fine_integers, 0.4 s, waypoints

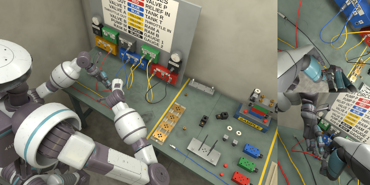R 578 -78 927, 31 17 -94, 81 47 35, 2, tips 24 41 133, 28 71 136, 9 56 79. L 569 -35 938, -16 -93 -34, -35 -27 90, 16, tips 21 -33 154, 23 -83 154, 9 -54 93. Base. Camera -68 -651 2067, 50 32 -80, 56 -83 2
57799,-7755,92747,14647,25312,4533,191,2436,4096,13341,2756,7090,13566,853,5565,7872,56879,-3516,93780,18699,-4516,891,1551,2146,-3251,15364,2316,-8266,15446,856,-5419,9328,0,0,0

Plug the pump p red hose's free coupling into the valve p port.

57804,-7756,92773,14646,25311,4537,0,2523,5145,12897,2909,6139,13068,856,5486,7931,56529,-5961,92965,17960,-3790,669,1557,2159,-3252,15369,2308,-8281,15446,854,-5421,9340,15,2,2
